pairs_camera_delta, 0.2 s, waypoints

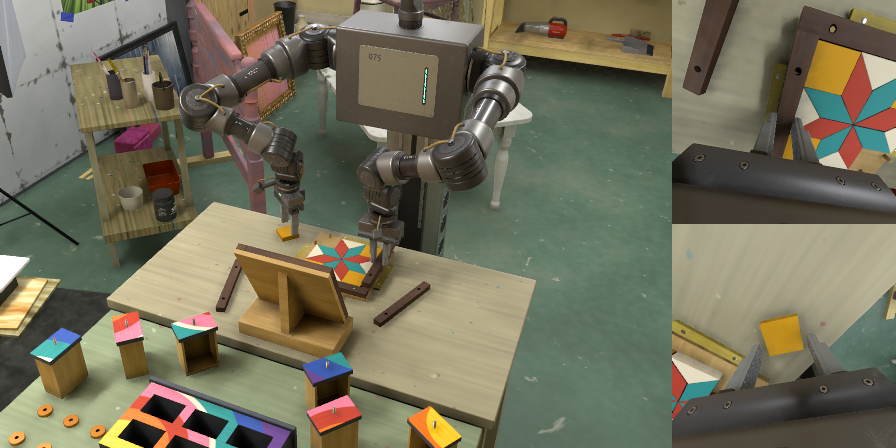R -134 1 1983, 0 83 55, -44 -50 75, 62. L 115 93 1821, -1 83 55, -92 -22 32, 22. Base. Camera 1948, 1 -84 -55

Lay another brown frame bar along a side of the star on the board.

R: position x=+0 y=+5 z=+3 rotation rx=+0.0 ry=+0.0 rz=-0.1 | L: position x=-1 y=+3 z=+2 grip=-6 | base forward=+0 left=+0 turn_left=+0.0
